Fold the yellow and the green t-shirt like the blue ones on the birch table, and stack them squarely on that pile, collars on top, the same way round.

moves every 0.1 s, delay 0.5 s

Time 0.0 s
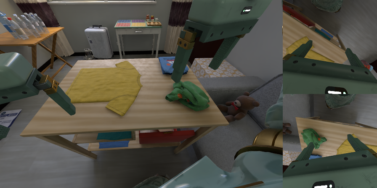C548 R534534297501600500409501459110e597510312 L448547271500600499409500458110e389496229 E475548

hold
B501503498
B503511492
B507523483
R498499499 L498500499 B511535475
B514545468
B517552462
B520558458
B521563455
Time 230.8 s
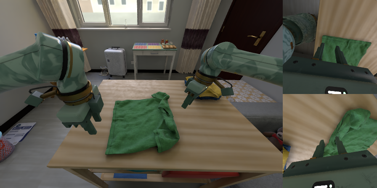C539 R553580326482598499423486438036e616530278 L463570292500600500499500600036e393532283 E500539

R496504497497512503500
R497504497497512503500
R497504497498511503500
R498503497498509502500
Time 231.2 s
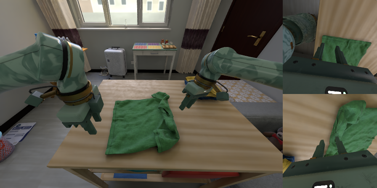C539 R551582324477597498412478458036e617531277 L463570292500600500499500600036e393532283 E500539

R498502498499505501500
hold
R500500499500501500500
hold
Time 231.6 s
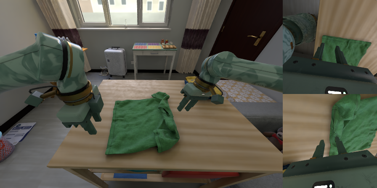C539 R550585323472596499406472479036e619532275 L463570292500600500499500600036e393532283 E500539

R500499500
hold
R498500499
R497500498500501499500
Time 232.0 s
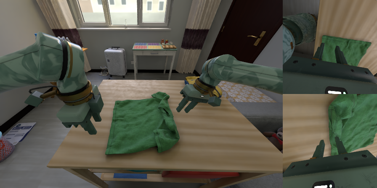C539 R549586323471596500406471485036e619532275 L463570292500600500499500600036e393532283 E500539

R494501497500501497500
R492502496500502496500
R491505496499503495500
R490506495499504494500
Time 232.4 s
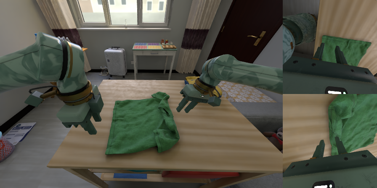C539 R549586323471596500405471486036e619532275 L463570292500600500499500600036e393532283 E500539

R489508495499504493500
R489509495500504493500
R490511496499504493500
R491511496499505493500
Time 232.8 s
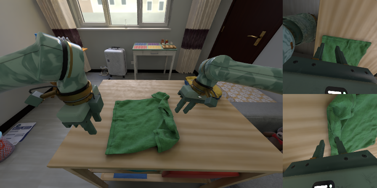C539 R546587322475597500404475488036e616531278 L463570292500600500499500600036e393532283 E500539

R493512497499504494500
R495513497500503496500
R496514498
R497514498500500499500
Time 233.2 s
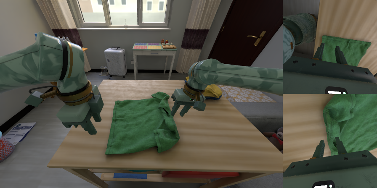C539 R542590320484599500401484494036e611529283 L463570292500600500499500600036e393532283 E500539

R498513498
R499511499
R499508499
R500506499
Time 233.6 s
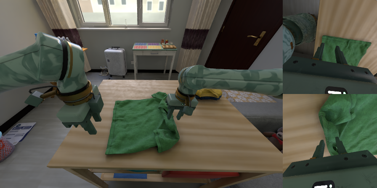C539 R539596319492600500400492499036e606530286 L463570292500600500499500600036e393532283 E500539

hold
hold
hold
hold
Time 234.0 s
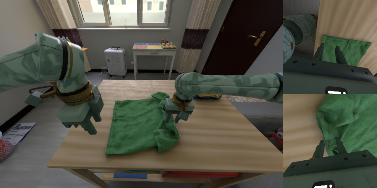C539 R538601319492600500400492499036e605532287 L463570292500600500499500600036e393532283 E500539

hold
R500499500
hold
R500499500
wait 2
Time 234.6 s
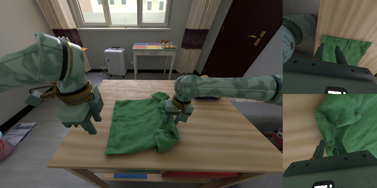C539 R538602318492600500400492499036e605533287 L463570292500600500499500600036e393532283 E500539

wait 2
R500499499500500496500
R500498499500500492500
R499497499501500489500
R499497499500500487500
R500497499500500488500
R500498499500500490500
R500499499500500494500
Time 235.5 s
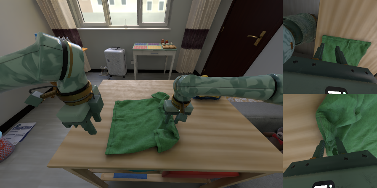C539 R538602319497600500400497499036e603531288 L463570292500600500499500600036e393532283 E500539

hold
hold
R500499499501500500497
hold
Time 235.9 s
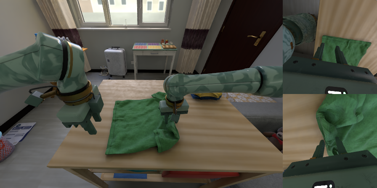C539 R538601318512599500401512499036e596527291 L463570292500600500499500600036e394532283 E500539

R500499500500500500500
R500499500500500500497
hold
R500499499500500500497
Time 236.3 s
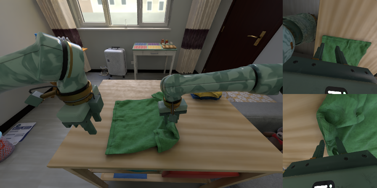C539 R538601318516599500401516499036e593526292 L463570292500600500499500600036e393532283 E500539

hold
R500500500500500500497
hold
R500500499500500500497
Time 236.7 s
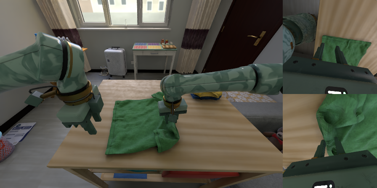C539 R538601318516599500401516499030e593526292 L463570292500600500499500600036e393532283 E500539

hold
R500499499500500500497
hold
R500499500500500500497
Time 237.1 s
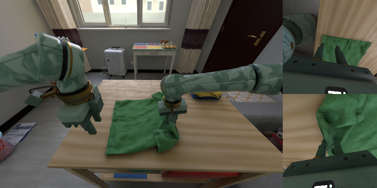C539 R538601318516599500401516499024e593526292 L463570292500600500499500600036e393532283 E500539

hold
R500500499500500500497
hold
R500499499500500500497
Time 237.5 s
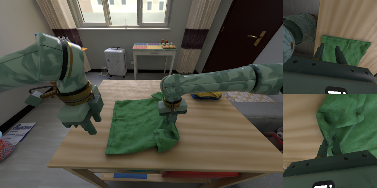C539 R538601318516599500401516499018e593526292 L463570292500600500499500600036e393532283 E500539

hold
R500499500500500500497
hold
hold
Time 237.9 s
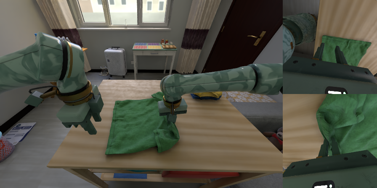C539 R538601318516599500401516499012e593526292 L463570292500600500499500600036e393532283 E500539

hold
R500500499500500500497
hold
hold
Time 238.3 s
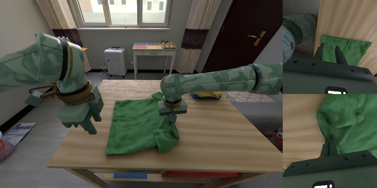C539 R538601318516599500401516499004e593526292 L463570292500600500499500600036e393532283 E500539

R500499500500500500507
hold
hold
hold
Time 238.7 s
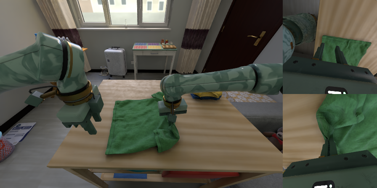C539 R538601318516599500401516499003e593526292 L463570292500600500499500600036e393532283 E500539

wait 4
R502494499500500502504
R503489499500500504500
R505485499500500506500
R506484499500500506500
R507483500500500507500
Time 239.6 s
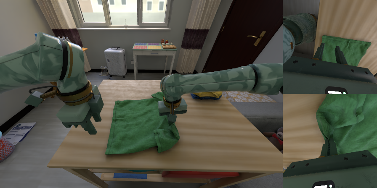C539 R538601318516599500401516499004e593526293 L463570292500600500499500600036e393532283 E500539

R507483500500500507500
R508485499500500508500
R508487499500500509500
R509488499500500509500
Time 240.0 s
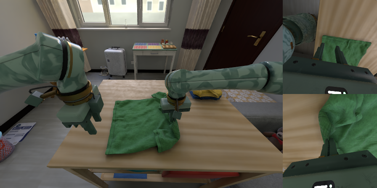C539 R540596318510599500401510499003e597525290 L463570292500600500499500600036e393532283 E500539

R510488499500500509500
R512489499500500509500
R512490499499500510500
R513491499499500510500
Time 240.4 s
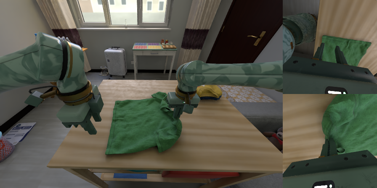C539 R543590318499600500400499499003e605524286 L463570292500600500499500600036e393532283 E500539

R513492499500500510500
R513495499500500510500
R513498499500500510500
R513500499500500510500
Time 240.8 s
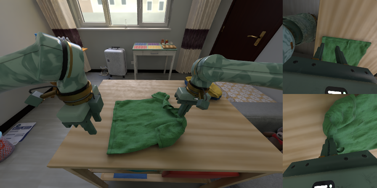C539 R547585318486599500401486499003e613526279 L463570292500600500499500600036e393532283 E500539

R514501499500500509500
R514502499500500509500
R514504498500500509500
R513505498500500509500
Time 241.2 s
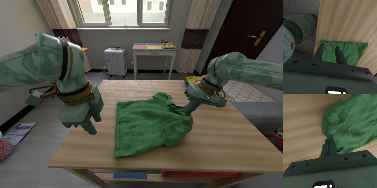C539 R552583318472596500404472499003e621530272 L463570292500600500499500600036e393532283 E500539

R513506498500500508500
R512506499500500507500
R511507499500500507500
R510507499500500506500
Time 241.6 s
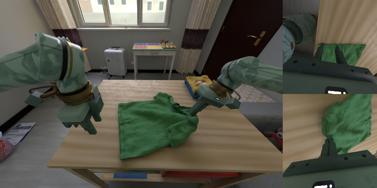C539 R558584318459591500409459499003e627534265 L463570292500600500499500600036e393532283 E500539

R510507499500500505500
R506504499
hold
R500499500500500500500
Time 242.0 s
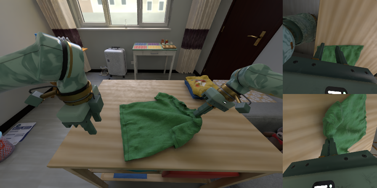C539 R564587317449586499414449499003e631538258 L463570292500600500499500600036e393532283 E500539

hold
hold
hold
L508500503500500499514
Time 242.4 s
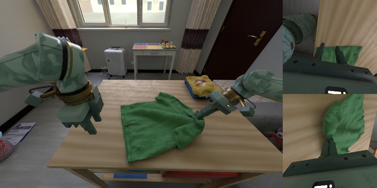C539 R567589317444583499417444499003e633540255 L463570292500600500499500600036e393532283 E500539

L516500506500500498500e512506510
L522500509500500497500e517508513
L524499510500500496500
R500499499 L526499510500500496500
L527499510500500496500
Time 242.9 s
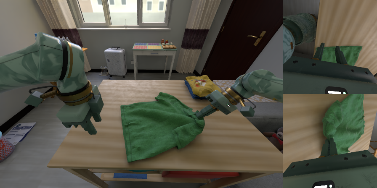C539 R567589317444583499417444499003e633540255 L463570292500600500499500600036e394532284 E500539

L529500511500501496500
L531500511500500495500
L533500511501500495500e524510511
L534499512501500494500e527512511
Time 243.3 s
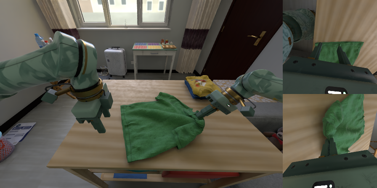C539 R567589317444583499417444499003e633540255 L471570296504600500499500600050e400534288 E500539

L535499512500500494500e528512510
L536500512500500494500e528511508
L537500511501500494500e529511507
L537500510501500493500e528513506
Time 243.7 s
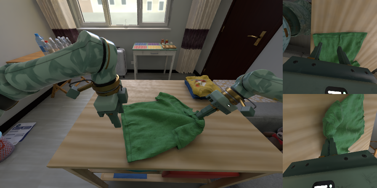C539 R567589317444583499417444499003e633540255 L483570301509600499499501600050e409536293 E500539

L537502510501500492500e527515504
L537504510501500492500e527517502
L536505509501500492500e527519501
L535507509500500492500
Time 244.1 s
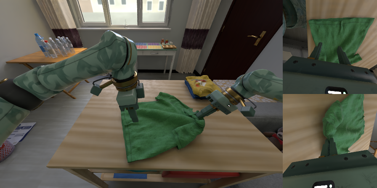C539 R567589317444583499417444499003e633540255 L497570306517599499499501600050e421540297 E500539

L534508509500500492500
L532508507501500493500
L530508506501500493500
L528509506501499493500
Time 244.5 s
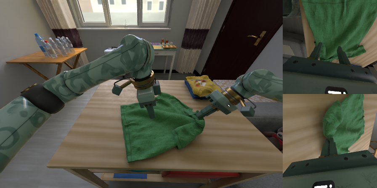C539 R567589317444583499417444499003e633540255 L515572311528596500500500600050e436548300 E500539

L527509506500499494500
L525508505501500494500e519516494
L522507504501500495500
L519507503501500495500
